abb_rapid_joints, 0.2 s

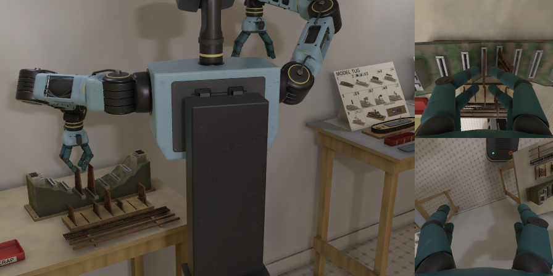R joints 136 40 -121 78 -57 98 121, 508 -258 492, 0 0 -100, 0 100 0, 112, tips 19 -66 131, 19 66 131, -19 66 131, -19 -66 131. L joints 90 58 -115 84 -88 66 -46, 499 365 139, -1 1 -100, 32 -95 -1, 16, tips 19 16 131, 19 -16 131, -19 -16 131, -19 16 131. Torso joints 862. Base. Camera -1327 329 881, 92 -21 -34, -23 -97 0
T_ROB_R: MoveAbsJ [136.4,39.7,-121.4,78.3,-57.0,98.5,121.2], vmax, fine, tool0;
T_ROB_R: g_MoveTo 111.7;
T_ROB_R: Set_thumb [18.6,-65.8,131.2];
T_ROB_R: Set_index [18.6,65.7,131.2];
T_ROB_R: Set_middle [-18.6,65.7,131.2];
T_ROB_R: Set_ring [-18.6,-65.7,131.2];
T_ROB_L: MoveAbsJ [90.1,58.3,-115.2,84.4,-87.9,65.5,-45.5], vmax, fine, tool0;
T_ROB_L: g_MoveTo 15.8;
T_ROB_L: Set_thumb [18.6,16.4,130.6];
T_ROB_L: Set_index [18.6,-15.6,130.6];
T_ROB_L: Set_middle [-18.6,-16.3,131.3];
T_ROB_L: Set_ring [-18.6,16.3,131.0];
Set_torso [861.7];
Set_base [0.0,0.0,0.0];

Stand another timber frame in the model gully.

T_ROB_R: MoveAbsJ [136.5,39.8,-121.4,78.4,-57.0,98.5,121.3], vmax, fine, tool0;
T_ROB_L: MoveAbsJ [94.4,63.8,-114.5,94.9,-89.6,69.4,-40.6], vmax, fine, tool0;
T_ROB_L: g_MoveTo 16.0;
T_ROB_L: Set_thumb [18.6,16.5,130.6];
T_ROB_L: Set_index [18.6,-16.3,130.6];
T_ROB_L: Set_middle [-18.6,-17.3,131.2];
T_ROB_L: Set_ring [-18.6,16.4,131.0];
Set_base [0.0,-0.1,0.0];
